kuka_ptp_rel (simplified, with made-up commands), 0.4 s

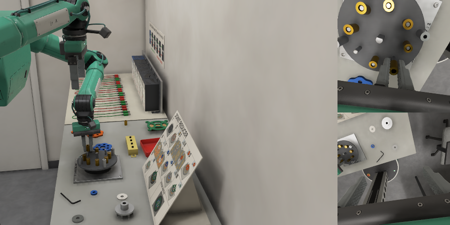R joints 124 65 -100 128 114 -98 63, 410 -289 509, 0 0 -100, 0 -100 0, 110. L joints 59 33 -102 120 -129 80 19, 360 87 87, 1 0 -100, -96 -26 -1, 15. Torso joints 818. Base. Camera 609 -1414 843, 6 93 -37, 100 -6 1

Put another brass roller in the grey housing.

L: PTP_REL {A1 -0.21, A2 0.05, A3 -0.14, A4 -0.30, A5 -0.26, A6 -0.30, A7 -0.16}
L: GRIP(0.4)
